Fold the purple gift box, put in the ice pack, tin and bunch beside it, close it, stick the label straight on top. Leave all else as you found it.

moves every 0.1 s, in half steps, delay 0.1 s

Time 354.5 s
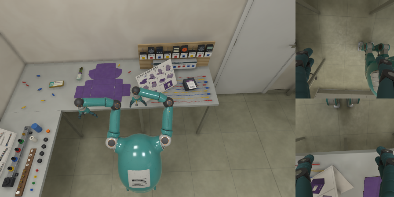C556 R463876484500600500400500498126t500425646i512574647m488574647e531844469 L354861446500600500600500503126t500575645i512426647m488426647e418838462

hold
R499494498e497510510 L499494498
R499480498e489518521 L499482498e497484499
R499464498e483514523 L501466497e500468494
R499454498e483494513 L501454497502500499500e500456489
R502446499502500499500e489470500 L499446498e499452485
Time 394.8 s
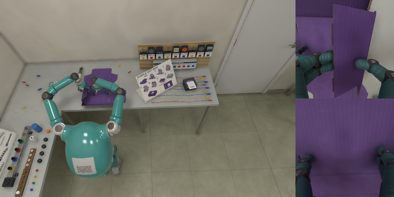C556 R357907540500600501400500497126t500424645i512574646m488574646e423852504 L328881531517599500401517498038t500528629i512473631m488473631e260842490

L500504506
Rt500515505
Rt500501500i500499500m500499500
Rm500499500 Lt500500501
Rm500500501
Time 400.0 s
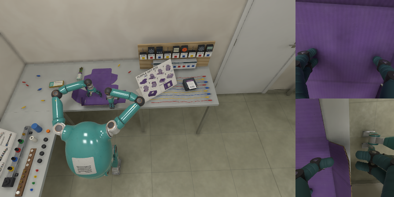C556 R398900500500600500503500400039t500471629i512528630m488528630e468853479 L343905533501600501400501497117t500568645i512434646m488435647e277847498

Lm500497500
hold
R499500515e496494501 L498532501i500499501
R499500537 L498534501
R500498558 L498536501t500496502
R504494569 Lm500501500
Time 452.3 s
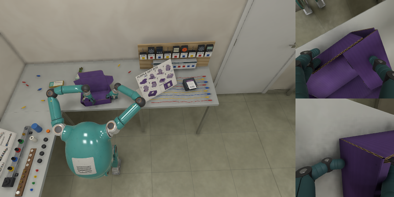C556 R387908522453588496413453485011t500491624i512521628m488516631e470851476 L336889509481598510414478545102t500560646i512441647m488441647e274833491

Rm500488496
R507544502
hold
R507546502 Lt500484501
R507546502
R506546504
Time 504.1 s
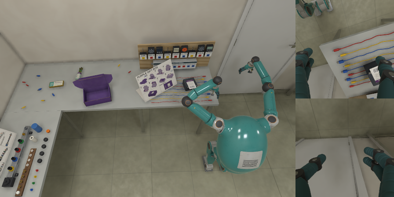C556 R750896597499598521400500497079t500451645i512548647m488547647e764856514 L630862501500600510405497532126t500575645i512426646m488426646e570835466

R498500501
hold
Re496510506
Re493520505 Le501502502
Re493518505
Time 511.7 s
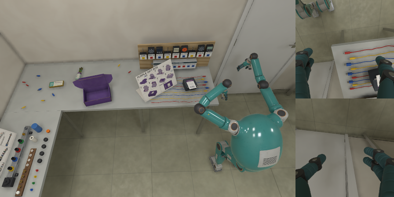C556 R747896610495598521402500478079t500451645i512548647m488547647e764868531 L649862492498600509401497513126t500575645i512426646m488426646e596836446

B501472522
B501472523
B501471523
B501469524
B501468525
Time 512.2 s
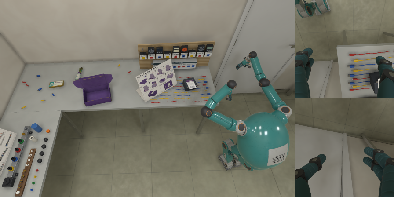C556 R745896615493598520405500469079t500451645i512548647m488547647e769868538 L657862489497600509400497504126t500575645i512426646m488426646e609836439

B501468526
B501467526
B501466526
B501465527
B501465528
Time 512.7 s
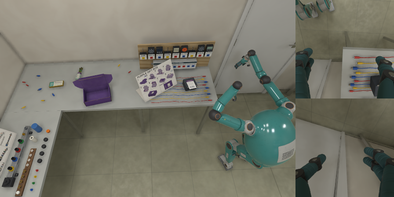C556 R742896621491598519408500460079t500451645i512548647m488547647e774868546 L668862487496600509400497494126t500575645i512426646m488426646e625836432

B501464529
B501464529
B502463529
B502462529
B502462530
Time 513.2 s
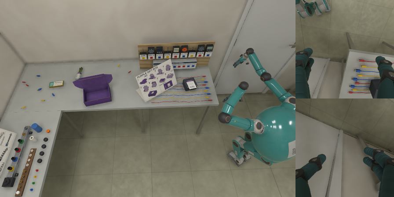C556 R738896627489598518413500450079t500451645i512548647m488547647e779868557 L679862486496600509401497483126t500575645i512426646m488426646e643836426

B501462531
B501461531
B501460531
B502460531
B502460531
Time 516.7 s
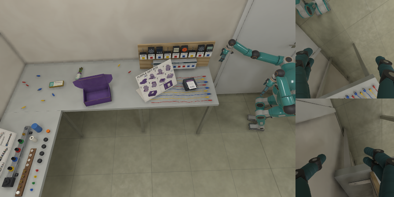C556 R696896654479598505477500403079t500451645i512548647m488547647e774868635 L758862514491600502445497417126t500575645i512426646m488426646e777836446

B501470523
B501471523
B501472522
B501473521
B501474521
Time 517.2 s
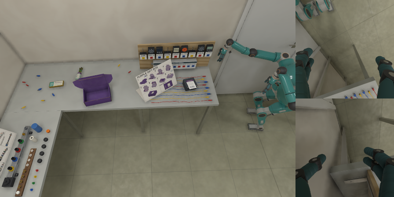C556 R690896654479598503486500401079t500451645i512548647m488547647e770868643 L765862521491600502452497412126t500575645i512426646m488426646e789836455

B501475520
B500476519
B500477518
B501478517
B501480516
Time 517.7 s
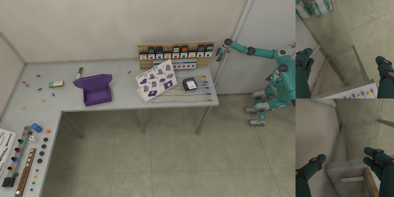C556 R686895654479598501493500400079t500451645i512548647m488547647e766868648 L770862526490600501459497409126t500575645i512426646m488426646e798836463

B501481515
B500482515
B500483514
B500484513
B500485511
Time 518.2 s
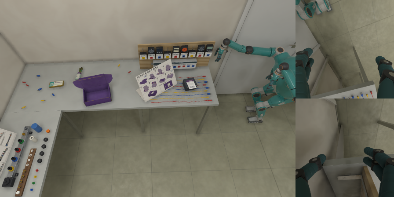C556 R682896654479598500498500400079t500451645i512548647m488547647e763868653 L773862531490600500464497407126t500575645i512426646m488426646e805836469

B500486510
B501487510
B501489509
B500490508
B500491507
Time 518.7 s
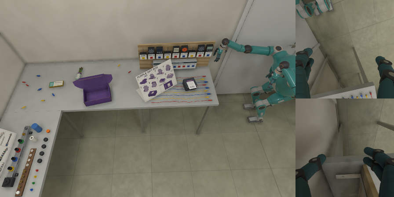C556 R680896654479598499502500400079t500451645i512548647m488547647e761868655 L775862534490600500467497406126t500575645i512426646m488426646e809836473

B500493506
B500494505
B500495504
B500497503
B500498501
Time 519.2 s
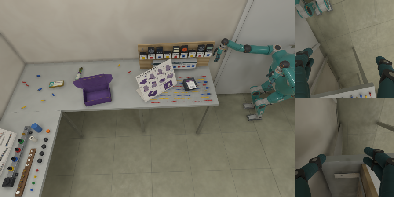C556 R679896654479598499504500400079t500451645i512548647m488547647e760868657 L776862536490600500469497405126t500575645i512426646m488426646e811836475

hold
hold
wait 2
R501500502t500508500i500493500m500493500
R500500504t500513500i500488500m500489500
R500500504i500488500m500489500
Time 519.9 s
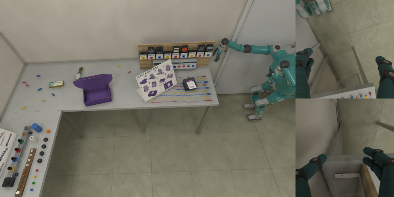C556 R679896654479598499504500400067t500458645i512542647m488542647e760868657 L776862536490600500469497405126t500575645i512426646m488426646e811836476

R500500504t500511500i500488500m500488500
R500500504t500511500i500488500m500488500
R500500504t500511500i500488500m500488500
Rt500512500i500488500m500487500
R501500502t500512500i500487500m500487500
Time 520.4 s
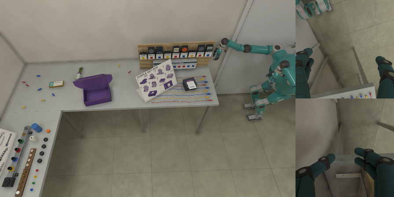C556 R678896655479598499504500400033t500475645i512525647m488525647e760868658 L776862536490600500469497405126t500575645i512426646m488426646e811836476

Rt500503499i500497499m500497499
Rt500512496i500490497m500490497
Rt500502499i500498499m500497499
Rt500511497i500491498m500490498 B502499500
Rt500496502i500502501m500502501 B508495500
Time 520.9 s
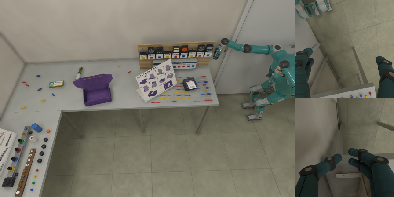C556 R678895656479598499504500400011t500486643i512515645m488514645e759868658 L776862536490600500469497405126t500575645i512426646m488426646e811836476

Rt500500501i500499500m500499500 B516491500
Rt500509497i500492498m500492498 B519490500
Rt500499501i500501501m500501501 B512494500
Rt500506498i500496499m500495499
Rt500494503i500504502m500505502
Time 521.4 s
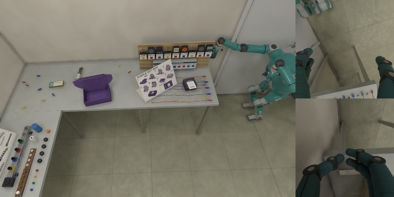C556 R671896659479598499504500400005t500489643i512512645m488511645e753868661 L769862540491600500469497405126t500575645i512426646m488426646e804836479

hold
hold
hold
hold
Ri500501500
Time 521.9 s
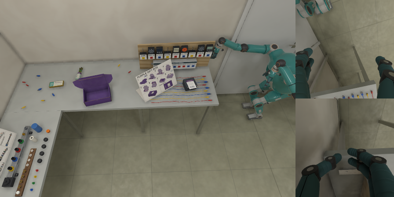C556 R672896659479598499504500400012t500485645i512514646m488514647e753868661 L770862539490600500469497405126t500575645i512426646m488426646e805836479

hold
hold
B502500500
B507500500
B515500500
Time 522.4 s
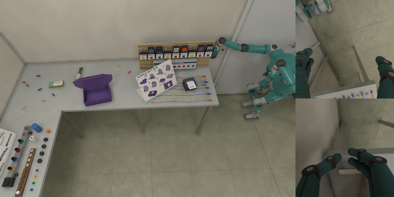C556 R671895659479598499504500400012t500485646i512515646m488514647e752868661 L769862539490600500469497405126t500575645i512426646m488426646e804836479

B524500500
B532500500
B540500500
B547500500
B553500500
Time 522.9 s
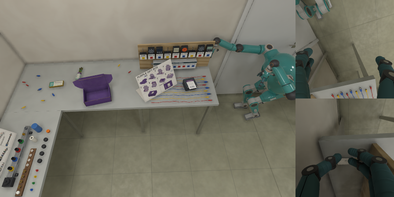C556 R653895658479598499504500400012t500485646i512515646m488514647e733868660 L750862539490600500469497405126t500575645i512426646m488426646e785836478

B558500500
B562500500
B565500500
B568500500
B570500500
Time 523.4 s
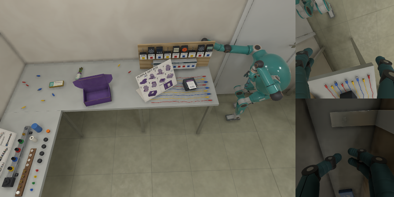C556 R618896657479598499504500400012t500485646i512515646m488514647e699868659 L715862537490600500469497405126t500575645i512426646m488426646e751836477

B570500500
B569500500
B567501500
B564501500
B560500500
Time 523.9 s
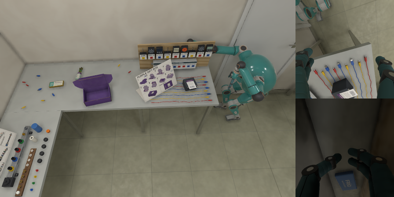C556 R580896656479598499504500400012t500485646i512515646m488514647e661868658 L678862536490600500469497405126t500575645i512426646m488426646e713836476

B555500500
B550500500
B543500500
B536500500
B528500500
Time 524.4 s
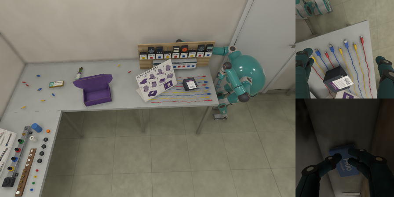C556 R554896655479598499504500400012t500485646i512515646m488514647e635868657 L651862535491600500469497405126t500575645i512426646m488426646e687836475

B520500500
B512500500
hold
hold
Rt500498500i500501500m500502500 B500500500
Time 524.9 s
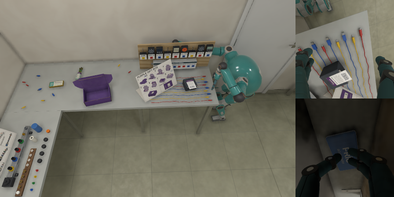C556 R548896655479598499504500400012t500485646i512515646m488514647e629868657 L646862535491600500469497405126t500575645i512426646m488426646e681836475

Rt500490500i500510500m500510500
Rt500482500i500518500m500518500
Rt500476500i500525500m500525500
Rt500473500i500527500m500527500
Rt500479500i500522500m500522500
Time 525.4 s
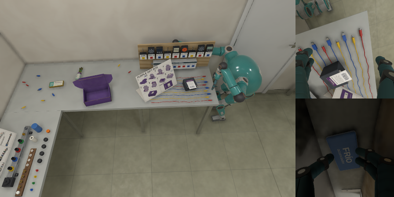C556 R548896655479598499504500400061t500460646i512538647m488538647e629868657 L646862535490600500469497405126t500575645i512426646m488426646e681836475

hold
hold
hold
hold
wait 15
R500504500500498500500
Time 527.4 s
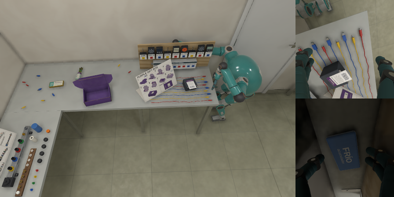C556 R548896655479598499504500400087t500448646i512552647m488551647e629868657 L646862535490600500469497405126t500575645i512426646m488426646e681836475

R500508500500496500500
R498510501500496500500
R498510501500496500500
R500510500500496500500
R500510500500496500500
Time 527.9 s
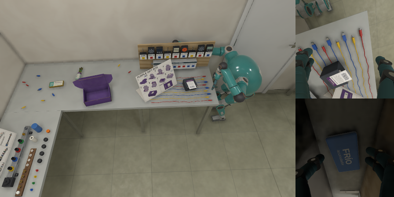C556 R548898655479598498507500400087t500448646i512552647m488551647e629870657 L646862535490600500469497405126t500575645i512426646m488426646e681836475

R497514499
R497518499500498500500
R498522501
R498524501
R498524501
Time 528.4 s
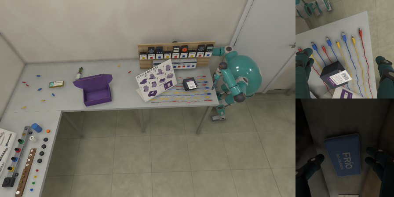C556 R547903655479598498509500400087t500448646i512552647m488551647e629874658 L646862535490600500469497405126t500575645i512426646m488426646e681836475

R497522499
R497516499
hold
hold
R500500500t500503500i500498500m500499500
R503496501t500506500i500495500m500496500
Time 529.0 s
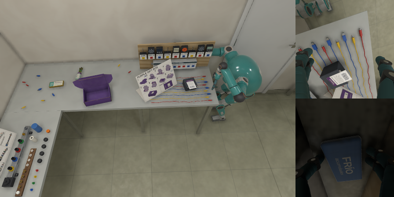C556 R547906655479598497509499400087t500448646i512552647m488551647e629876658 L646862535490600500469497405126t500575645i512426646m488426646e681836475

hold
Rt500503500i500495500m500496500
Ri500495500m500496500
Ri500495500m500496500
Rt500502500i500495500m500496500
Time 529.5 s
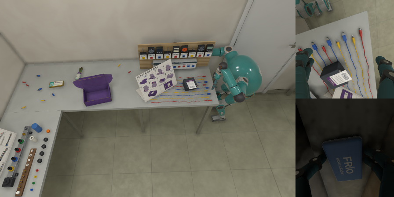C556 R547906655479598498509500400076t500453646i512545647m488546647e629876658 L646862535490600500469497405126t500575645i512426646m488426646e681836475

Rt500503500i500495500m500496500
Rt500499500i500495500m500501500
Rt500502500i500498500m500498500
Rt500508500i500495500m500494500
Rt500514499i500491499m500490499
Rt500514499i500490499m500490499
Rt500515498i500489499m500489499
Ri500488499m500489499
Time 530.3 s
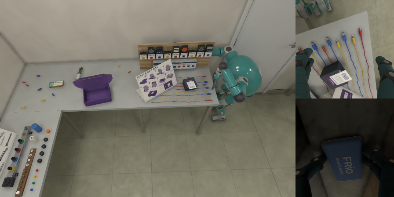C556 R547906655479598498509500400070t500455646i512541647m488544647e629876658 L646862535490600500469497405126t500575645i512426646m488426646e681836475

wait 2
R502488499500502500500
R504476499500504500500
R504468499501504502500
R502468499501504502500
R502470499500504500500
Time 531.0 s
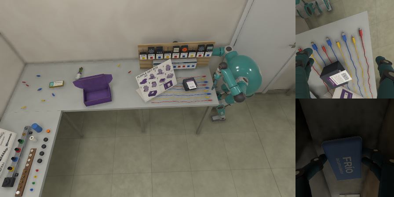C556 R548900655478598499506500400070t500455645i512541647m488544647e629873658 L646862535490600500469497405126t500575645i512426646m488426646e681836475

R504474500500504500500
R503484501
R500494500500502500500
hold
R500498500
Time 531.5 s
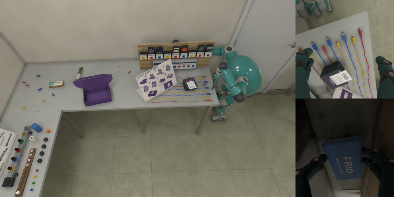C556 R548896655479598499504500400070t500455645i512541647m488544647e629870657 L646862535490600500469497405126t500575645i512426646m488426646e681836475

hold
B496500500
B489500500
B480500500
B471500500
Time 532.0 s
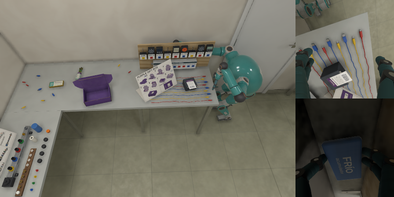C556 R552897655479598499504500400070t500455645i512541647m488544647e634870657 L650862535491600500469497405126t500575645i512426646m488426646e685836475

B464500500
B457500500
B451500500
B446500500
B441500501
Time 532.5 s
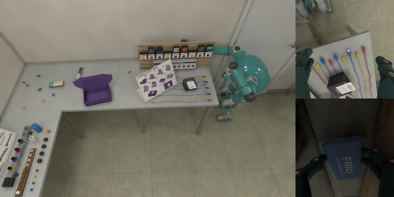C556 R577896656479598499504500400070t500455645i512541647m488544647e658870658 L674862536491600500469497405126t500575645i512426646m488426646e710836476

B437500501
B433500500
B431500500
B430500500
B430500500
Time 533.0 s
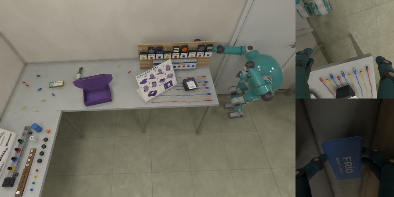C556 R614896656479598499504500400070t500455645i512541647m488544647e695870659 L711862537490600500469497405126t500575645i512426646m488426646e747836477

B431500500
B433499500
B435499500
B438500500
B443500501
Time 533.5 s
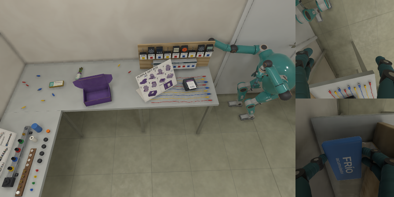C556 R651896658479598499504500400070t500455645i512541647m488544647e731870660 L748862539490600500469497405126t500575645i512426646m488426646e783836478

B448500501
B454500500
B461500500
B468500500
B476500500
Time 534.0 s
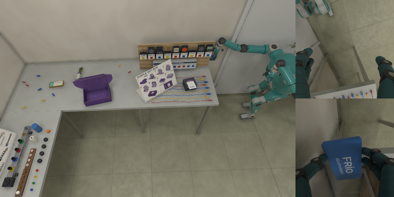C556 R675896658479598499504500400070t500455645i512541647m488544647e755870661 L772862539490600500469497405126t500575645i512426646m488426646e808836479

B484500500
B492500500
hold
hold
hold
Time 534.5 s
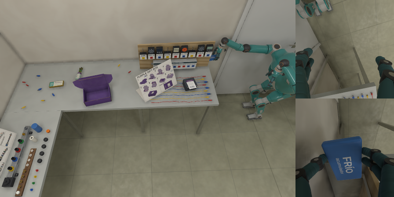C556 R679896658479598499504500400070t500455645i512541647m488544647e759870661 L776862539490600500469497405126t500575645i512426646m488426646e812836479

hold
hold
B495503500
R500500500 B484509500
B471517500
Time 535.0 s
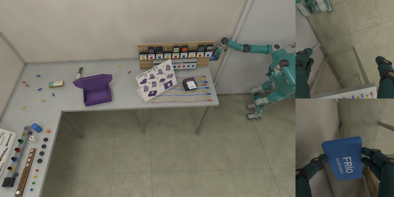C556 R681897657479598499504500400070t500455645i512541647m488544647e762870660 L778863538491600500469497405126t500575645i512426646m488426646e814836478

B463522500
B464521500
B473516500
B488508500
B499503502
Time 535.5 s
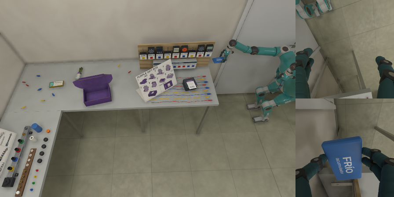C556 R698896648478598499504500400070t500455645i512541647m488544647e778870651 L796862529490599500469497405126t500575645i512426646m488426646e830836469

B504504505
B505508509
B505513513
B505518517
B506522521
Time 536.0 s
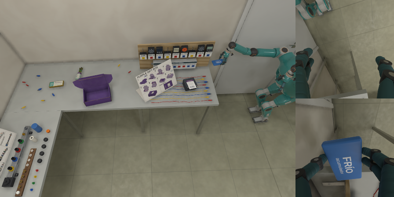C556 R693896635479598498508500400070t500455645i512541647m488544647e773870641 L795862520490600499473497404126t500575645i512426646m488426646e833836461

B508525524
B509528527
B509530530
B510533532
B510535534
